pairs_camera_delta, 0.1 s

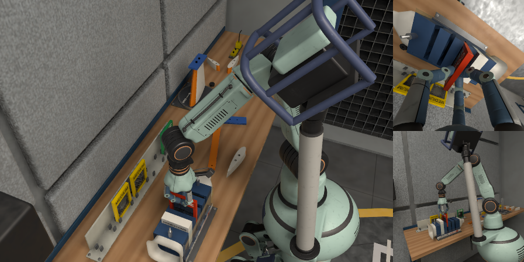R -47 215 1162, 1 72 70, -38 65 -66, 6, tips 0 -16 146, 6 5 144, -7 5 143. Base. Camera 1148, 0 -72 -69

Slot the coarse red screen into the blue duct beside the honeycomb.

position x=-1 y=+22 z=+21 rotation rx=+0.0 ry=+0.0 rz=+0.1 grip=+2 thumb thumb_x=+0 thumb_y=+26 thumb_z=-17 index index_x=-5 index_y=-18 index_z=-8 middle middle_x=+7 middle_y=-18 middle_z=-9 | base forward=+0 left=+0 turn_left=+0.0
